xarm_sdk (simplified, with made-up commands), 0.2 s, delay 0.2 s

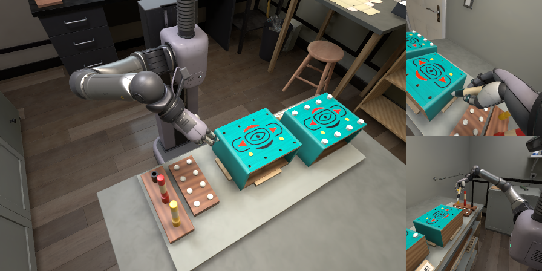R 507 -172 236, -9 49 -87, 99 17 0, 12, tips 13 27 105, 19 52 105, 6 50 105, -8 36 47. Base. Camera 800 -374 708, -50 33 -80, 49 87 4
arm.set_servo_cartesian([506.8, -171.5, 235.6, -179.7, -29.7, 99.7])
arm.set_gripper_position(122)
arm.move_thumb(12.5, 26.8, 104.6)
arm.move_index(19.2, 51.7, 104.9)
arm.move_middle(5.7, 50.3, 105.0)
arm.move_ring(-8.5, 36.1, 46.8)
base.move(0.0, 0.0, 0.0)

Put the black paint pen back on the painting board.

arm.set_servo_cartesian([485.9, -238.9, 234.6, -178.9, -10.0, 99.9])
arm.set_gripper_position(0)
arm.move_thumb(15.0, 42.8, 99.6)
arm.move_index(17.8, 42.2, 101.7)
arm.move_middle(4.9, 44.6, 102.5)
arm.move_ring(-8.4, 35.9, 47.2)
base.move(-0.1, 0.1, 0.0)
